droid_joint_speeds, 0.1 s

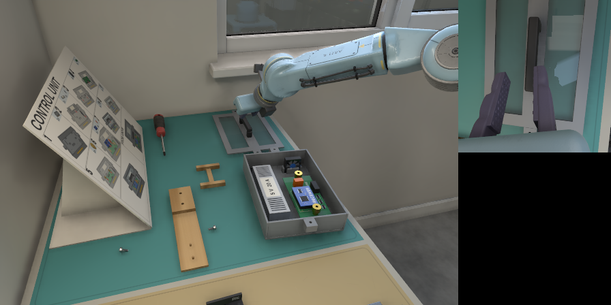R joints 68 69 30 50 128 -45 68, 461 -702 78, 14 -61 -78, -98 -20 -1, 28. Torso joints 515. Base. Camera 738 65 495, -22 -80 -57, -97 26 1

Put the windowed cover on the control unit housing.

[-0.30, 0.28, -0.37, -0.60, -0.01, -0.34, 0.67, 0.62, 0.001, 0.000, 0.000, 0.00]
